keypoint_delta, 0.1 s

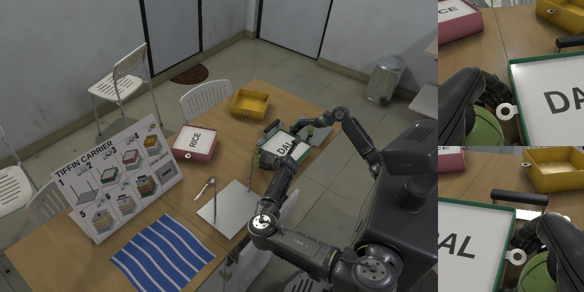R 371 1021 1104, -43 82 -39, -68 -1 73, 59, tips 5 11 123, 15 86 125, 3 85 125, -12 85 122, -27 87 109. L 248 1027 970, 33 82 47, 82 0 -57, 60, tips 5 -10 123, 16 -86 125, 4 -85 125, -12 -85 122, -27 -87 109. Base. Camera 1058, 1 69 72, 100 -1 0

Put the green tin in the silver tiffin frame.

R490495492505496490495497493t522496501i510497501m501499500r500500500l500501500 L513491508502496501512496500t522500501i509501501m500501500r500500500l500500500 B500500500
